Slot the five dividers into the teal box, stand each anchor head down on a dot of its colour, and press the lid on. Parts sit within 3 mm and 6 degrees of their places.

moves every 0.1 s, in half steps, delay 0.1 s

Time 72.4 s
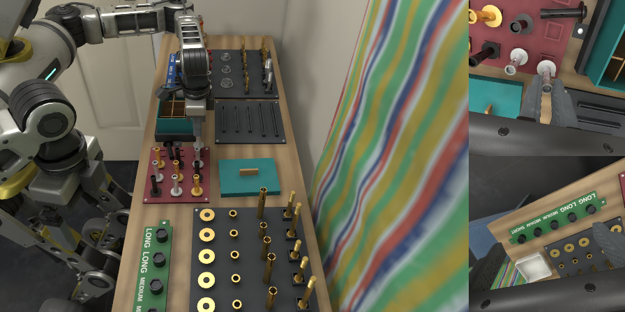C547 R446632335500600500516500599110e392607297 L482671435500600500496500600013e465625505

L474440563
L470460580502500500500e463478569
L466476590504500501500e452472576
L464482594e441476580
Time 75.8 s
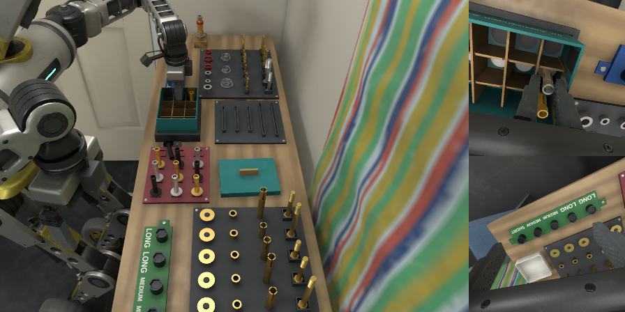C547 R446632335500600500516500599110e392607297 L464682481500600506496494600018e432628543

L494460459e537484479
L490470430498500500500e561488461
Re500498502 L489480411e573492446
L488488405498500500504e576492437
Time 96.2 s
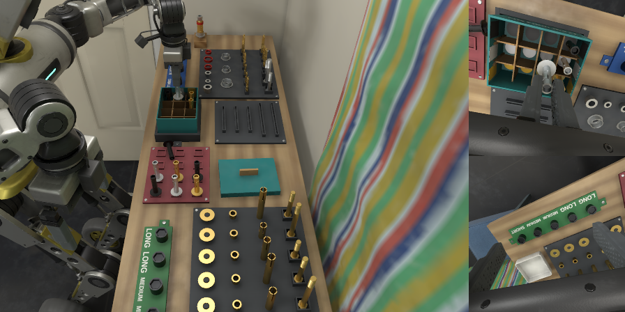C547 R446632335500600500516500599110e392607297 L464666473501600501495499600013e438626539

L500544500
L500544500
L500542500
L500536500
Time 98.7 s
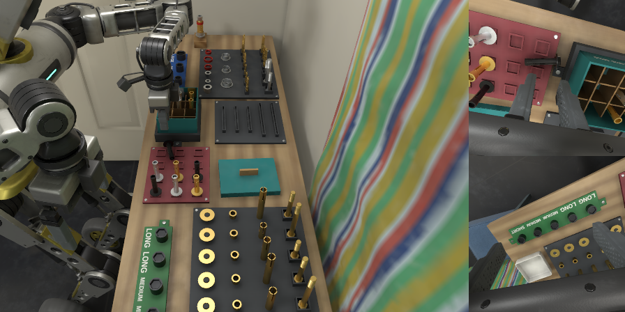C547 R446632335500600500516500599110e392607297 L459671431501600500496500600028e466627502

L487492401500500500504
L489500409
L491508426
L494520457
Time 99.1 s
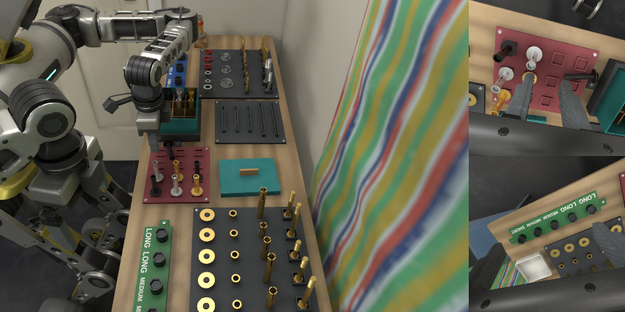C547 R446632335500600500516500599110e392607297 L457671411500600501496499600032e470626481

L498528484
L500520498
hold
hold
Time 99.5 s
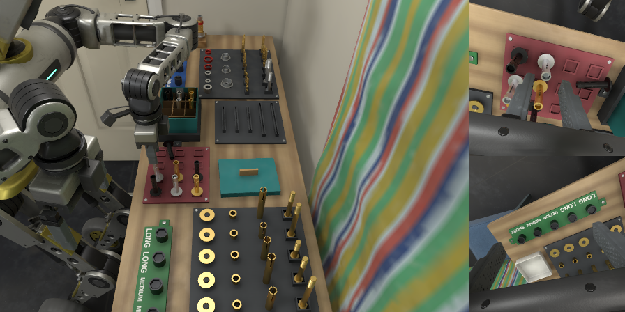C547 R446632335500600500516500599110e392607297 L456675409501600500496500600032e470628479

L500500500
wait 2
L500516498500500502494
L498532498498502502500
L498536498
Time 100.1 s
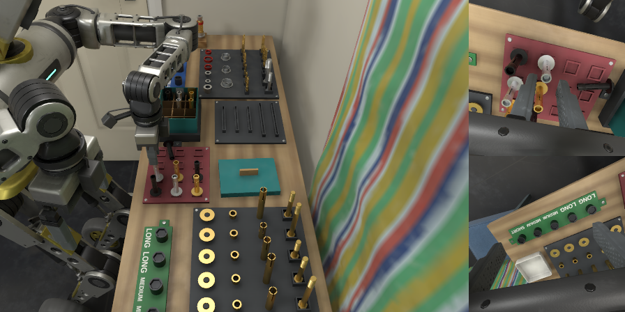C547 R446632335500600500516500599110e392607297 L456678409500600500496500600026e470631480

L500530500
L500516500
hold
L500500500
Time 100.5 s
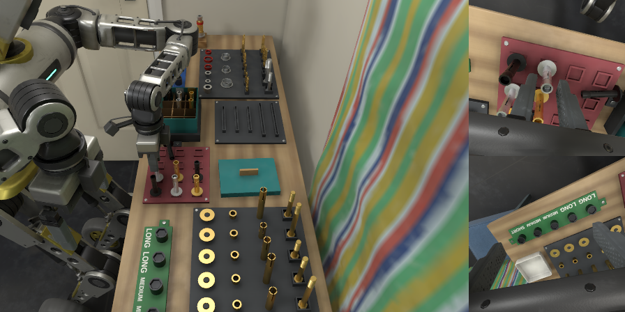C547 R446632335500600500516500599110e392607297 L456682409500600499496501600026e469633480

L500500500500500500482
hold
hold
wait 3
L500480500
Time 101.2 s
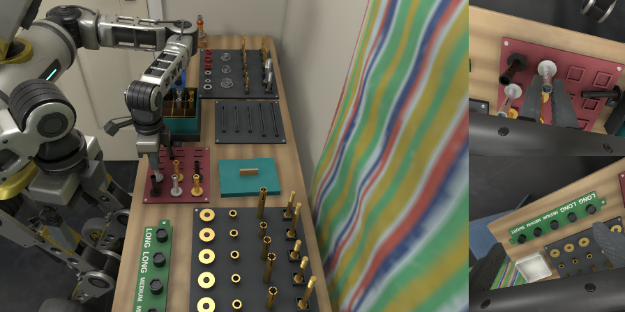C547 R446632335500600500516500599110e392607297 L456682409500600499496501600013e469633480

L501460504
L504450527
L508450554
L511458574
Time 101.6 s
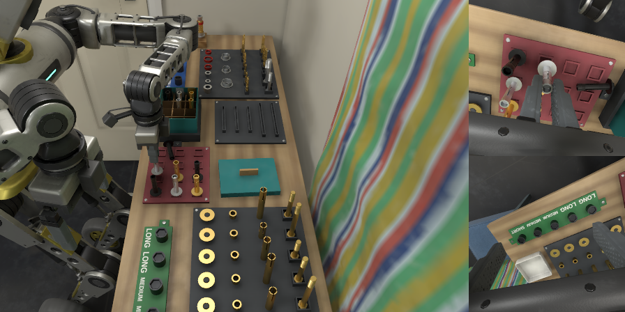C547 R446632335500600500516500599110e392607297 L457674413500600499496501600013e469628486

L514466585e483478586
L515472589
L515472591
L515472591
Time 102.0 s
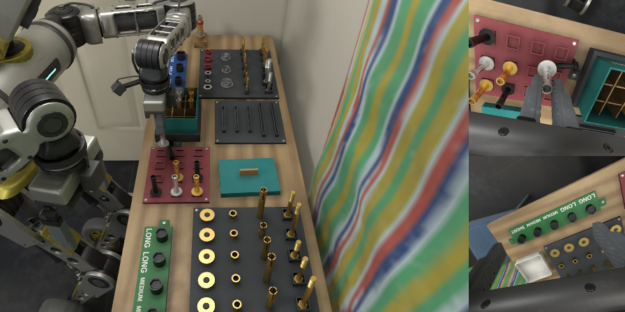C547 R446632335500600500516500599110e392607297 L460667432500600499496501600013e464624506

L515472591
L513472591
L513474589
L512482579
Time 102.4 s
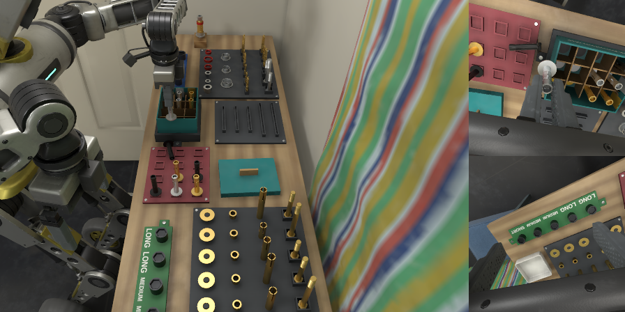C547 R446632335500600500516500599110e392607297 L463660452500600499496501600013e454623524

L511496564
L506512539
L502524514
L502518500
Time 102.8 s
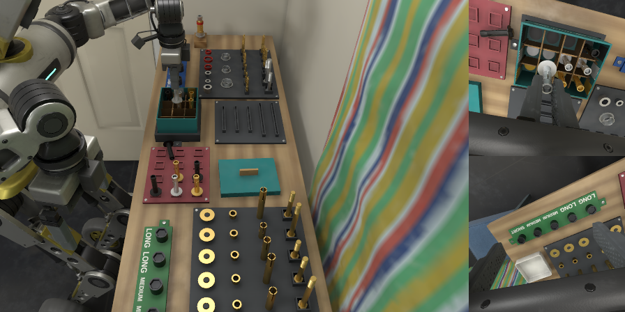C547 R446632335500600500516500599110e392607297 L465661464500600499496501600013e447625531

L500506498
hold
hold
hold
L500506500
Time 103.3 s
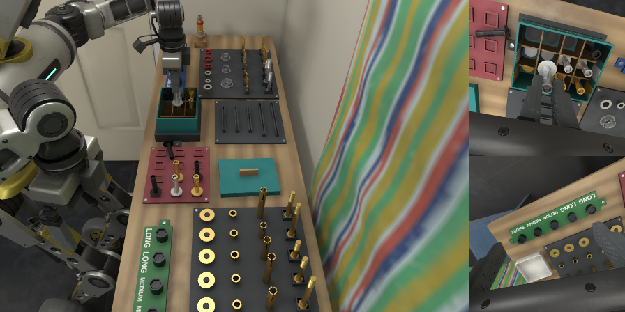C547 R446632335500600500516500599110e392607297 L465663464500600500496500600013e447625531

L500512502500498500500
L500524502
L500534500
L500540500
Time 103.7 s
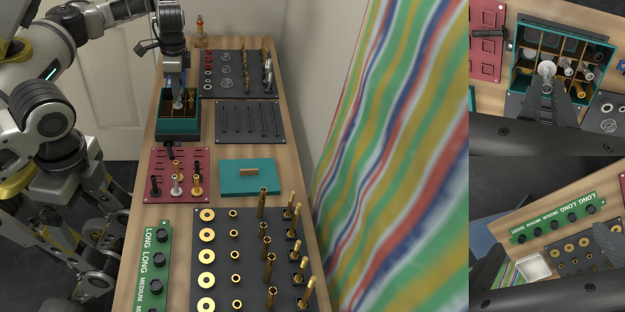C547 R446632335500600500516500599110e392607297 L465668464500600500496500600013e446627532

L498542500e493508507
L498544500
L500542500
L500536502
